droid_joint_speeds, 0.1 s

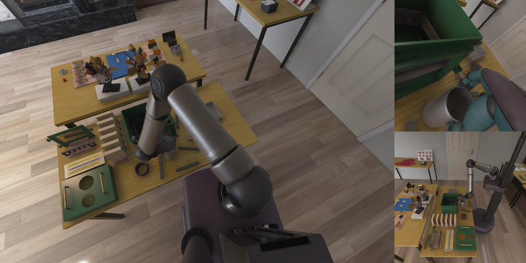R joints -32 71 28 102 91 -64 -12, 376 260 125, 0 0 -100, 73 -69 1, 60, tips 15 9 124, 24 84 125, 6 84 125, -10 40 63, -21 39 57. Torso joints 835. Base. Camera 6 147 982, 46 -7 -88, -14 -99 0

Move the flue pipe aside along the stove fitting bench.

[0.03, -0.12, 0.04, 0.07, 0.06, -0.02, -0.05, 0.53, 0.001, 0.010, -0.005, 0.000, 0.000, 0.000, 0.000, 0.000, 0.000, 0.000, 0.000, -0.013, 0.003, 0.000, -0.011, 0.000, 0.000, 0.000, 0.00]
